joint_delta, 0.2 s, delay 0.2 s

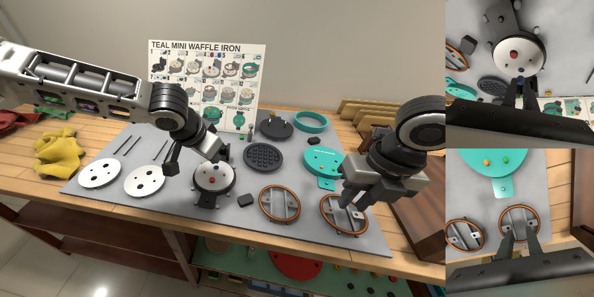R joints 119 70 -125 129 93 -79 -114, 333 -276 65, 0 0 -100, -18 -98 0, 26. L joints 110 30 -116 113 78 -48 50, 456 33 81, 36 -30 -88, 64 77 0, 14. Torso joints 399. Base. Head 1 42. Camera 124 1 409, 74 1 -67, 2 -100 0

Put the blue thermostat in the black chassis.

R500500500500500500500500 L505494490499500509507496 B500500500
